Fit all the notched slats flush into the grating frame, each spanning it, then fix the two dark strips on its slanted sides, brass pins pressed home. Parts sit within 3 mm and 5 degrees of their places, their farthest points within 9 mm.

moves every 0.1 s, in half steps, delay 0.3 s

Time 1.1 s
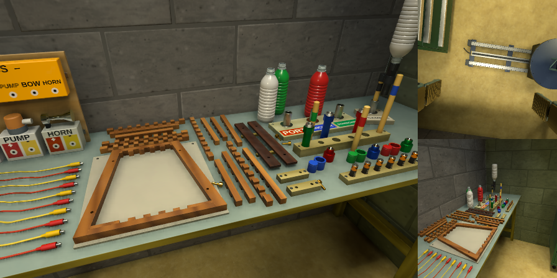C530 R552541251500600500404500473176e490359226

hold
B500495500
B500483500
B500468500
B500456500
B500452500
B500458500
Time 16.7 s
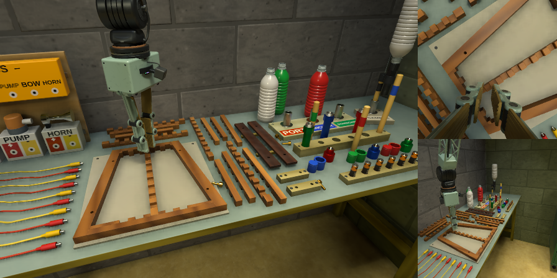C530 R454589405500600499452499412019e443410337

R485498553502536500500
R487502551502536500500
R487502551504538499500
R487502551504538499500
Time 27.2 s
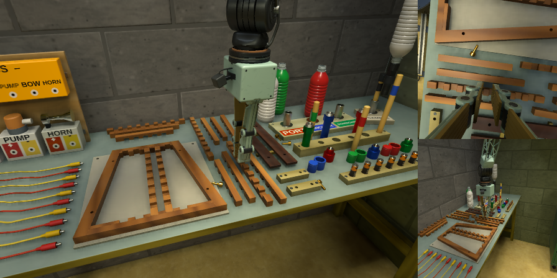C530 R523591390498600499473500596019e490415325

hold
hold
hold
hold
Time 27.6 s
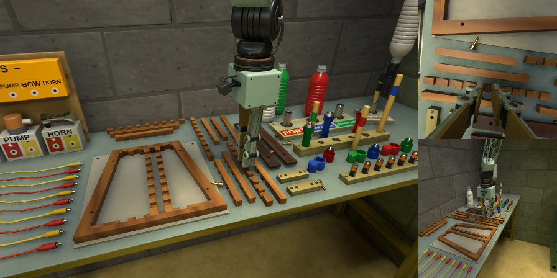C530 R525595390500600500473500596019e491418326

R500508502
R500516502
R500520502
R500516500
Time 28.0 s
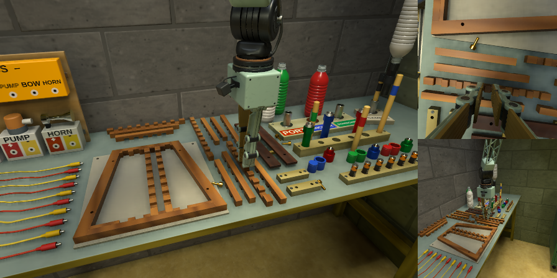C530 R525595390500600500473500596019e491418326

R500510500
R500506498
hold
R500500500500500500481
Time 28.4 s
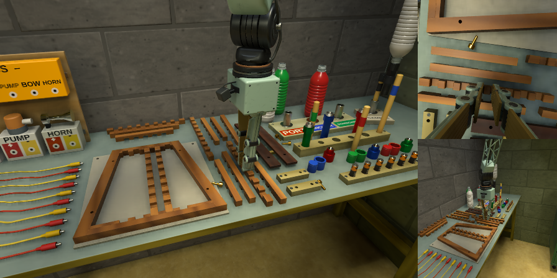C530 R525599390500600500473500596019e492420327

hold
hold
hold
hold
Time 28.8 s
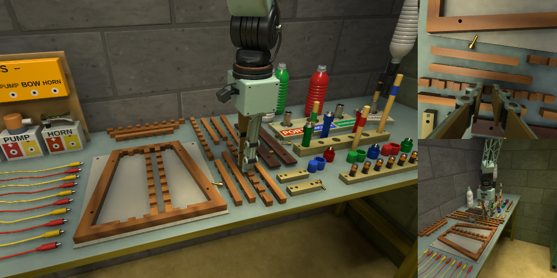C530 R525599390500600500473500596016e492421327

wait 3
R500482500
R498462500
R484444498
R466444496500500502500
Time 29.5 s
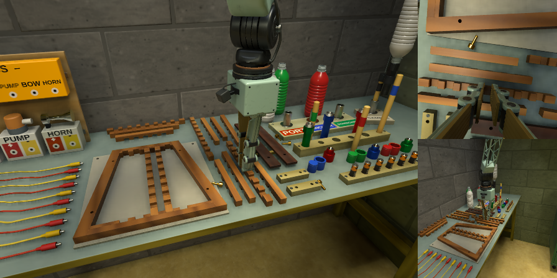C530 R525599390500600500473500596014e491420327

R437460492498500504500
R411480489497500506500
R397498487
R395500487497500506500
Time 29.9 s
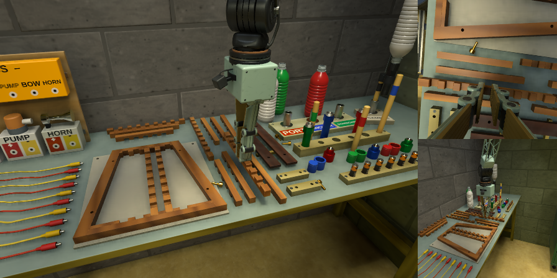C530 R520588390500600501473499596014e486410324

R395498487
R397502487497500508500
R403502488497500508500
R415506489497500508500
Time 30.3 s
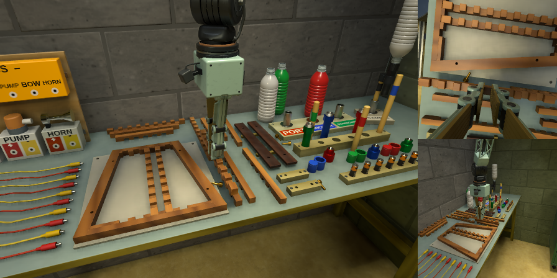C530 R499587387498600500473500596014e474404325

R438516492
R464524495
R486524498
R496516499
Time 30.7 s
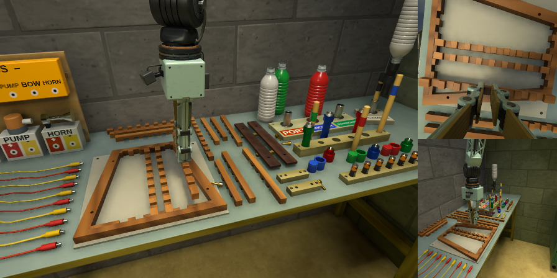C530 R479588384495600498473500596014e464403328

hold
hold
R500500500
hold
